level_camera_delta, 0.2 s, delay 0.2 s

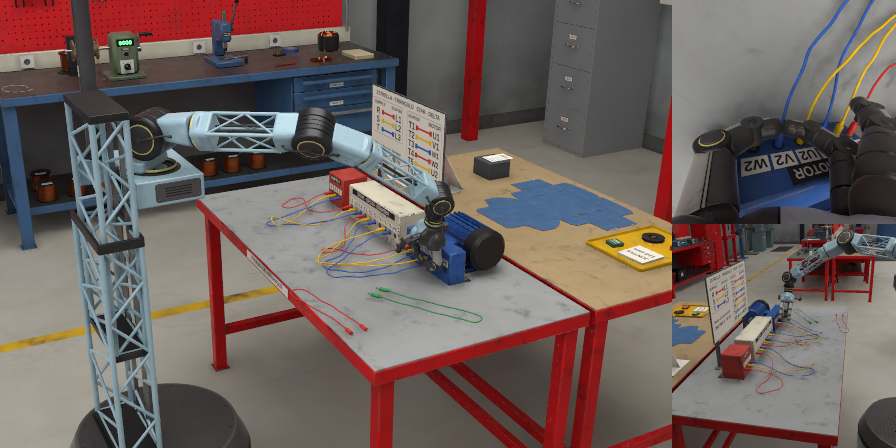R 286 1174 2547, -11 94 33, -53 -34 77, 0, tips 0 -14 159, 30 94 176, 0 7 161, -30 95 177. Camera 1222, 0 38 93, 100 0 0

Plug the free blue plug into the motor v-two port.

R500500500500500500515t500491499i500529483m500513499r500524486
